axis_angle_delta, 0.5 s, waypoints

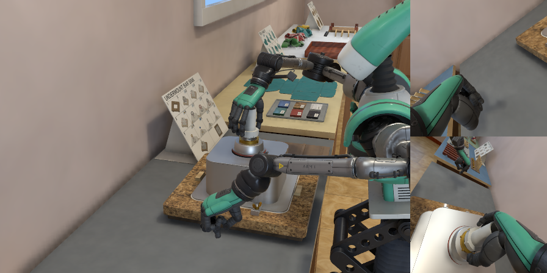R 445 -27 1012, 0 -1 -100, 48 88 -1, 68, tips 15 5 124, 21 89 125, 4 88 126, -13 89 122, -28 90 109. L 421 415 903, 1 0 -100, -100 -9 -1, 0, tips 22 -44 81, 17 -48 125, 6 -43 74, -10 -40 66, -22 -38 60. Base. Camera 168 1330 1513, 28 -89 -36, -95 -30 0

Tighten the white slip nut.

right position: -0.1 -0.3 0.0; rotation: 0.01 0.00 1.00 38.4; gripper: 6.8; thumb: 0.0 0.0 0.0; index: 0.0 0.0 0.0; middle: 0.0 0.1 0.0; ring: 0.0 0.0 0.0; little: 0.0 0.0 0.0
left position: 0.0 0.0 0.0; thumb: 0.0 0.0 0.0; index: 0.0 0.0 0.0; middle: 0.0 0.0 0.0; ring: 0.0 0.0 0.0; little: -0.1 0.0 0.1
base: 0.0 0.0 0.0
